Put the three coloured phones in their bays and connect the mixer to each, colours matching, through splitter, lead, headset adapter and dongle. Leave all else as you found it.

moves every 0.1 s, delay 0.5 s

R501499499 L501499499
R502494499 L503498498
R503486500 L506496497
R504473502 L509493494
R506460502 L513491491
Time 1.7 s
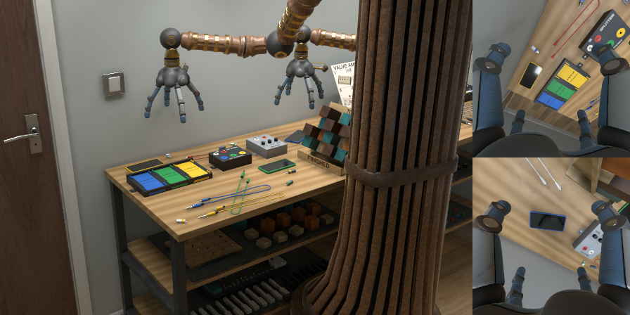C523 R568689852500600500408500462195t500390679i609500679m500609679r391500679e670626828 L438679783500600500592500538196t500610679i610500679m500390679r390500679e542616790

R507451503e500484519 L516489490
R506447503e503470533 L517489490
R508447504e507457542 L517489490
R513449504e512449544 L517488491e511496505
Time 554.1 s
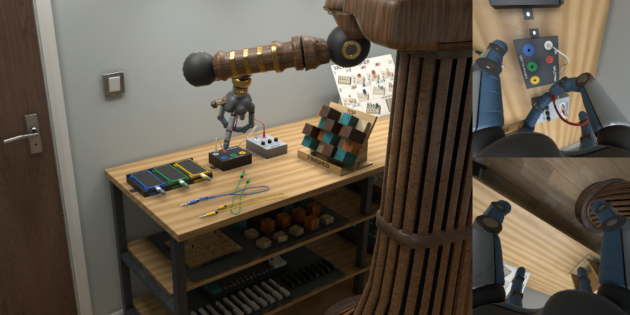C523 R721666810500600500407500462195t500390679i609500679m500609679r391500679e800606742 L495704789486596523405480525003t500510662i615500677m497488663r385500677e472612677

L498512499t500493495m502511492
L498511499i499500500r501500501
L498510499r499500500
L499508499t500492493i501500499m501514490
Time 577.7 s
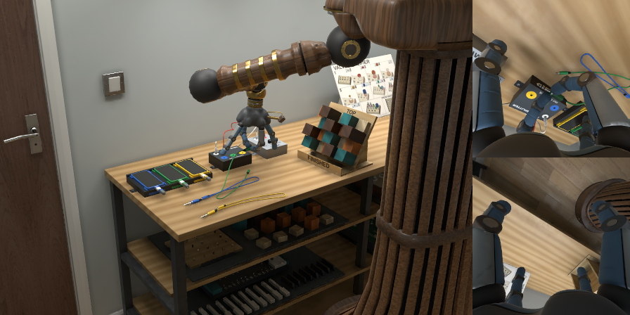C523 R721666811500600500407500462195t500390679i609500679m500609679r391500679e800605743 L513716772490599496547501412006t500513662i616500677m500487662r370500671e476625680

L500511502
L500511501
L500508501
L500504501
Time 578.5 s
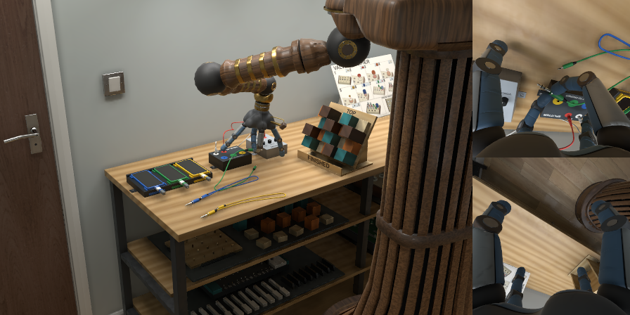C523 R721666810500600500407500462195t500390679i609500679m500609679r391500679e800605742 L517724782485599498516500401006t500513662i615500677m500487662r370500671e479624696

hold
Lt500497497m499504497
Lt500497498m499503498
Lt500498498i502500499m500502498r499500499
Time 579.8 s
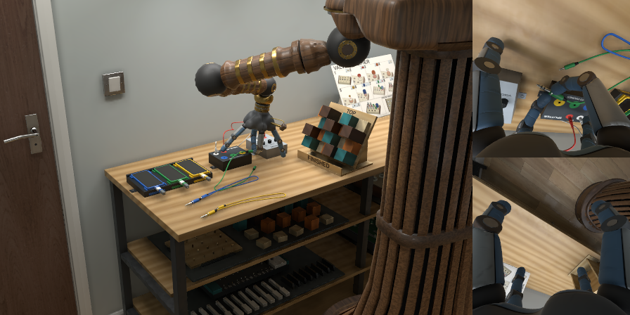C523 R721666810500600500407500462195t500390679i609500679m500609679r391500679e800606742 L517725783485599498516500401008t500513662i622500675m500486663r369500669e479625696

L499502500i503500498m500502499r497500498
L500503500i503500498r496500498
L500503500i503500498r496500498
L500503500i503500498r497500498
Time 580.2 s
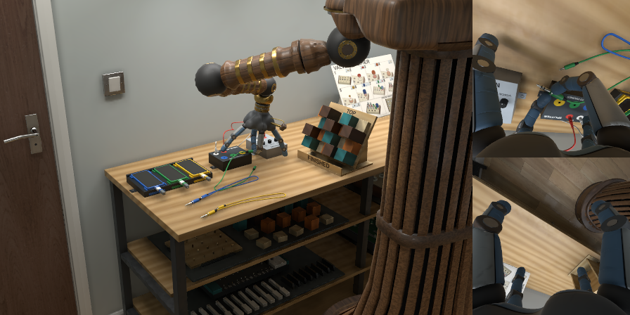C523 R721666810500600500407500462195t500390679i609500679m500609679r391500679e800606742 L517725783485599498516500401008t500513662i628500670m500486663r371500670e479625696

L500503499
L499504499i502500498
L498504499i502500499r499500499
L498504499
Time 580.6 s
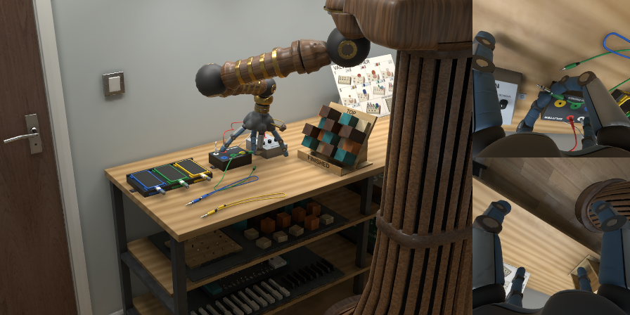C523 R721666810500600500407500462195t500390679i609500679m500609679r391500679e800606742 L517726783485599498516500401008t500514662i632500668m500486663r367500668e480626697

L497504498
L495503498e500499501
L495502498e499497501
L496501499
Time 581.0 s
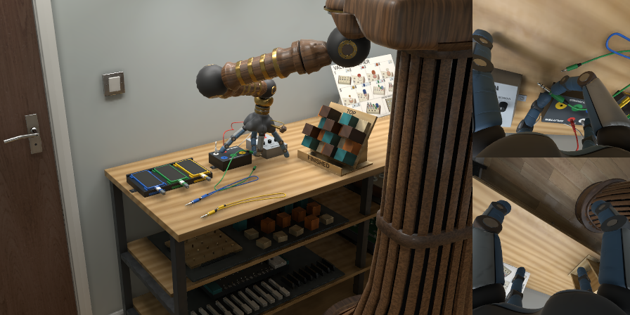C523 R721666810500600500407500462195t500390679i609500679m500609679r391500679e800606742 L517727784485599498516500401008t500513662i634500666m500486663r365500667e480627697

hold
L497500499i501500499r499500499
hold
hold
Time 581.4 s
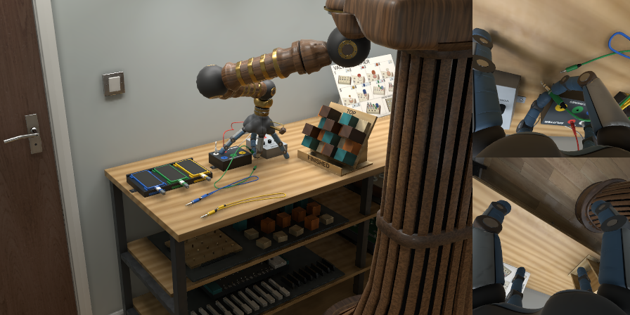C523 R721666810500600500407500462195t500390679i609500679m500609679r391500679e800606742 L517729783485599498516500401009t500514662i636500666m500486663r365500666e480627697

hold
hold
hold
hold
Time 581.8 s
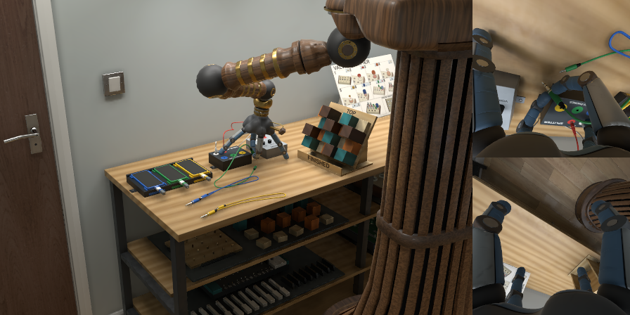C523 R721666810500600500407500462195t500390679i609500679m500609679r391500679e800606742 L516729783485599498516500401009t500515663i636500666m501486663r365500666e480627697

hold
hold
hold
hold
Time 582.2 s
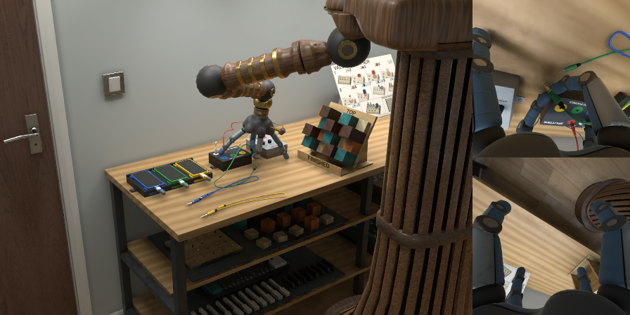C523 R721666810500600500407500462195t500390679i609500679m500609679r391500679e800606742 L516729783485599498516500401009t500515663i637500665m501486663r364500665e480627697

L497499499
hold
L496499499
hold
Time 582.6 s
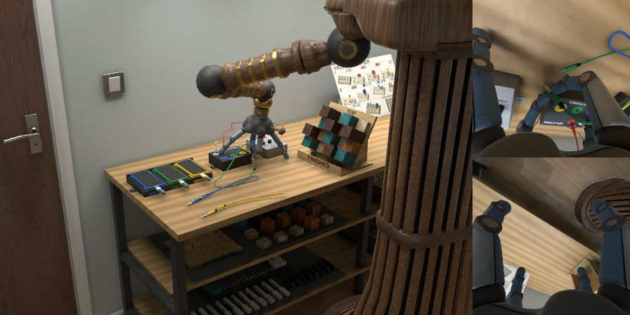C523 R721666810500600500407500462195t500390679i609500679m500609679r391500679e800606742 L516729783485599498516500401009t500515663i637500665m501486663r364500665e480627697

hold
hold
hold
Lt500493495m499507495
Lt500487490i496500502m499517487r503500502
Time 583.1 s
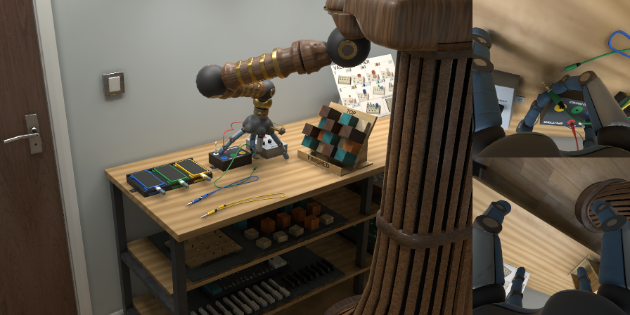C523 R721666810500600500407500462195t500390679i609500679m500609679r391500679e800606742 L516729783485599498516500401010t500515663i637500665m501486663r364500665e480627697

L498499500t500481484i493500505m499525479r506500504
L500499499t500482485i492500505m499526477r508500505
L502498499t500484487i492500505r508500505
L504497499i492500505r508500505
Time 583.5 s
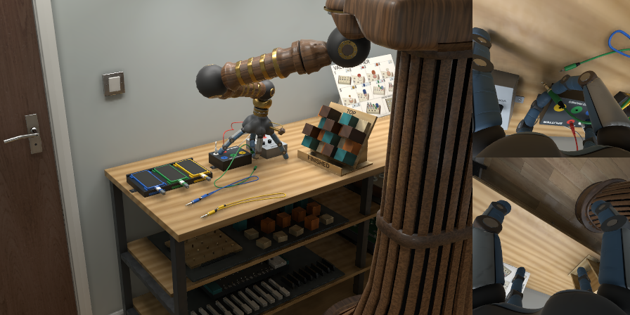C523 R721666810500600500407500462195t500390679i609500679m500609679r391500679e800606742 L516729783485599498516500401009t500515663i637500665m501486663r364500665e480627697

L504493499i492500505r507500504
L503489499i491500504r508500504
L502484499t500485488i494500503m499527476r508500504
L502481500i495500502
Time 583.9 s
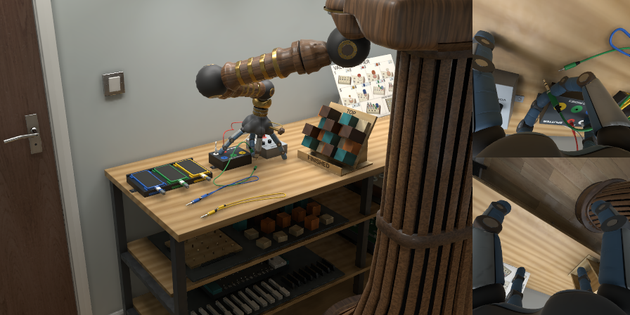C523 R721666811500600500407500462195t500390679i609500679m500609679r391500679e800606742 L516729783485599498516500401005t500511660i631500669m501487663r369500668e480627697

L500479500499500500500
L496480498498501501500
L490484497495501502500e498484508
L482489496492500504500e501484515
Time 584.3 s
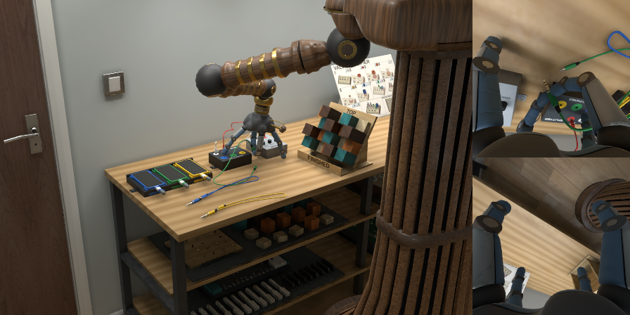C523 R721666810500600500407500462195t500390679i609500679m500609679r391500679e800606742 L517726783485599498516501401005t500511660i621500675m501487663r378500674e480626697

L476493495490500505500e503487518
L473496494488501506500e504488520
L472498494489501506500e505489520
L476499494491501505500
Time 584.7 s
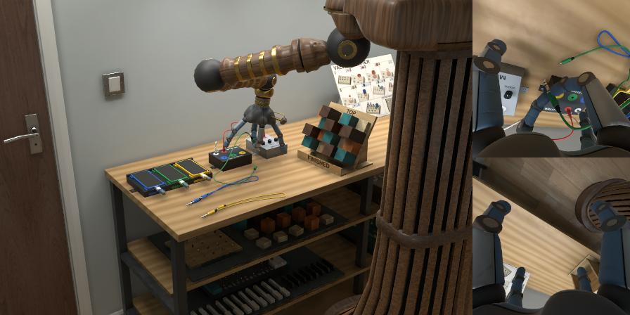C523 R721666810500600500407500462195t500390679i609500679m500609679r391500679e800606742 L517718783484599497515499401005t500511660i617500676m501487663r383500676e478621697

L480501495493501504500
L484503496496500503500
L488505497
L491505497
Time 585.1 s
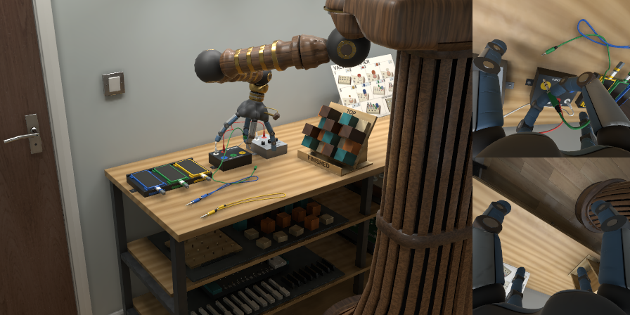C523 R721666810500600500407500462195t500390679i609500679m500609679r391500679e800606742 L507714781477596483515486402005t500511660i616500677m501487663r383500676e479615704

L494504497
L496503498
L498501499t500486489i499500501m498527475r501500501
hold
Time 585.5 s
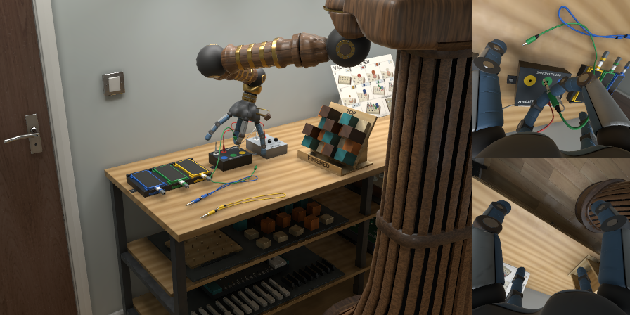C523 R721666810500600500407500462195t500390679i609500679m500609679r391500679e800605742 L498715779472592473515477404005t500511660i616500677m501487663r383500676e480613708

hold
hold
hold
L496501499t500488491m498524479
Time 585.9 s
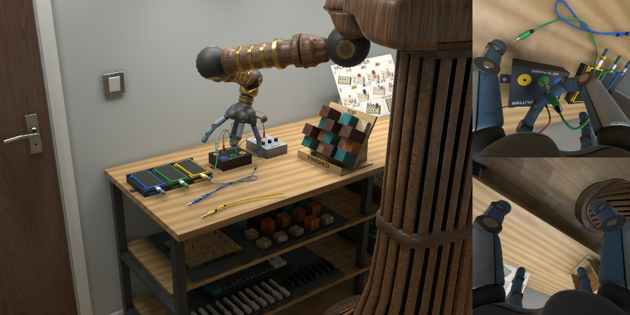C523 R721666810500600500407500462195t500390679i609500679m500609679r391500679e800605742 L495717779471592473515477404005t500511660i616500677m501487663r383500676e480614707

L494502499500500499500t500490493m498521482
L493503499t500491494m498519484
L493503499500500499500t500492494m498518485
L496503499t500492495m498517486
L499503499t500493495m498516487
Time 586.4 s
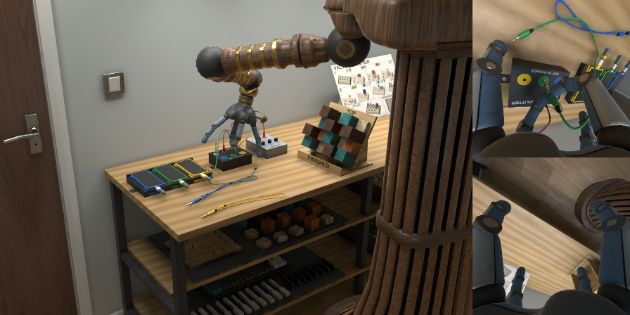C523 R721666810500600500407500462195t500390679i609500679m500609679r391500679e800605742 L494717779471592473515477404005t500512660i616500677m501487663r384500677e480614707

L500503499
L500503499t500493495m498515488
L501502499
L502501499t500493496m499515488
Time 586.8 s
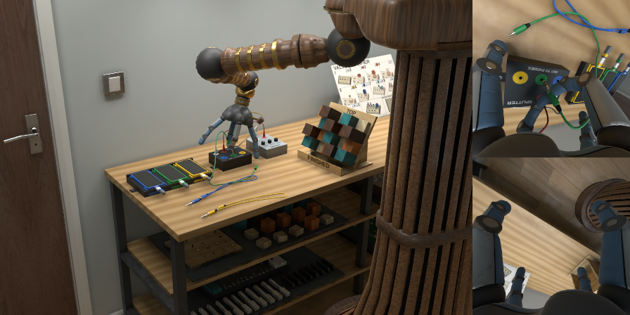C523 R721666810500600500407500462195t500390679i609500679m500609679r391500679e800605742 L491718779473592473515476404006t500512661i616500677m500487663r384500677e480615706

L503501500
L503501500
L504501499
L504501499
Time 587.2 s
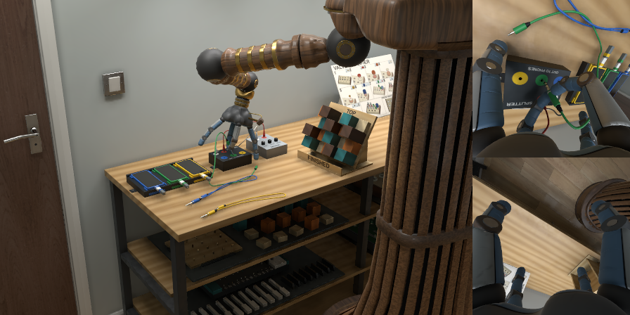C523 R721666810500600500407500462195t500390679i609500679m500609679r391500679e800605742 L491720779473592473515476404006t500513661i616500677m500487663r384500677e480615706

L504501499t500494496
L505501499
L505501499e502499506
L504501499
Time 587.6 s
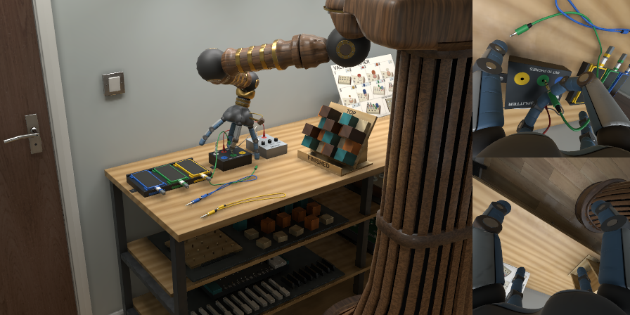C523 R721666810500600500407500462195t500390679i609500679m500609679r391500679e800605742 L492719779473592473515476404006t500513661i616500677m500487663r384500677e480616706

Lt500493496m501514489
L501501499
hold
hold
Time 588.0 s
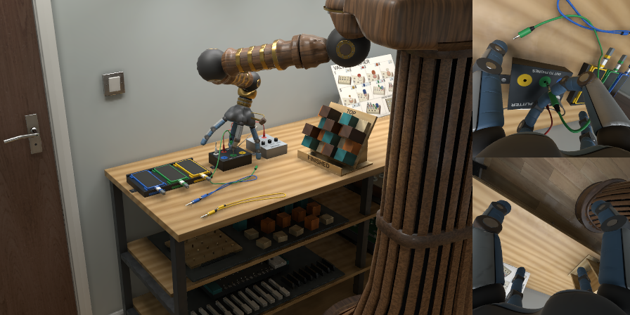C523 R721666810500600500407500462195t500390679i609500679m500609679r391500679e800605742 L494719779472592473515476404006t500513661i616500677m499487662r384500677e481616707

hold
hold
hold
L500501500498500499500t500489492i502500499m502520483r498500499
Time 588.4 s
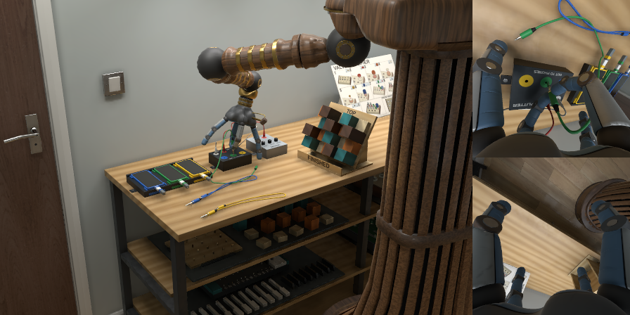C523 R721666810500600500407500462195t500390679i609500679m500609679r391500679e800606742 L495719780472592473515476404006t500513661i616500677m499487662r384500677e481615708

L500501501497500499500t500484488m502526476
L500501502i501500499r499500499
L501501502m501526476r501500500
L500501502i499500500
hold
L500501499504500500500
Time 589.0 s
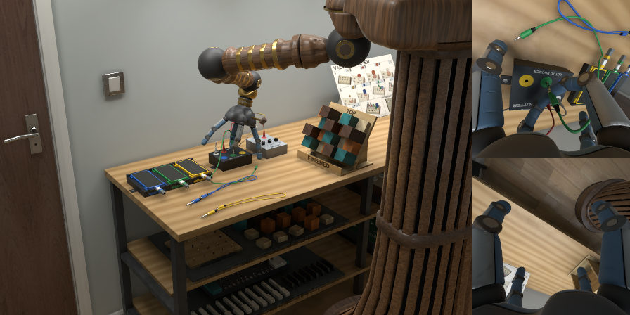C523 R721666810500600500407500462195t500390679i609500679m500609679r391500679e800606742 L494719780473592471515474405006t500513661i616500677m499488662r384500677e481615708

L501501497509500501500
L501501495511500502500
L501501494511500502500
L501502494511500501500
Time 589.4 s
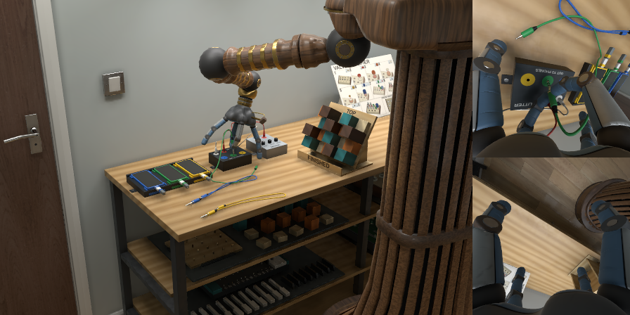C523 R721666810500600500407500462195t500390679i609500679m500609679r391500679e800606742 L494720781473591470515473405005t500512661i616500677m500487662r384500677e482616710

L502503494510500501500
L502504495506500500500
L501504497
hold
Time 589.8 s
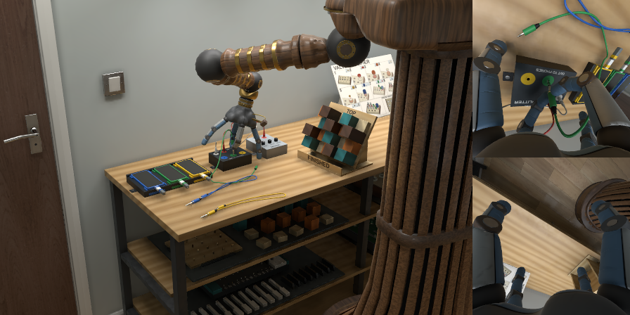C523 R721666810500600500407500462195t500390679i609500679m500609679r391500679e800606742 L494720781471594481515485402005t500512660i616500677m500487662r384500677e479616704

hold
Lt500486491m503527476
hold
hold
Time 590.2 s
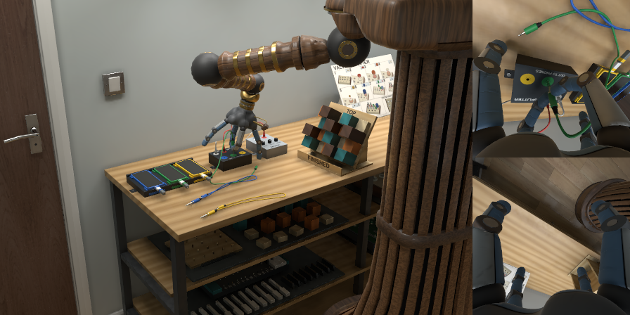C523 R721666810500600500407500462195t500390679i609500679m500609679r391500679e800606742 L495720779470595492515497401005t500512660i616500677m499487662r384500677e477616696

L499503500498500500500e502498509
L498502502494500499500
L499502503491500498500
L499502504491500498500
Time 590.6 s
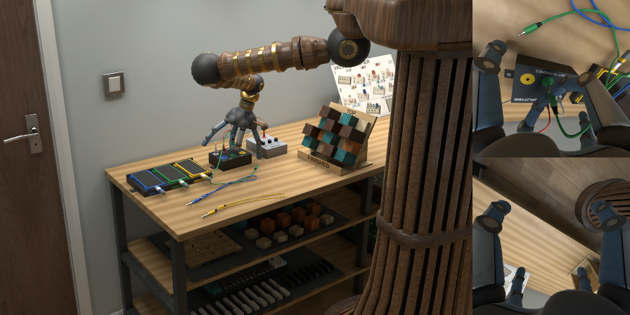C523 R721666810500600500407500462195t500390679i609500679m500609679r391500679e800606742 L495720779470595492515497401005t500512660i616500677m499487662r384500677e477616695

L500500502494500499500t500485489m501527474
L501500500
L500500498504500501500
L500500496508500501500
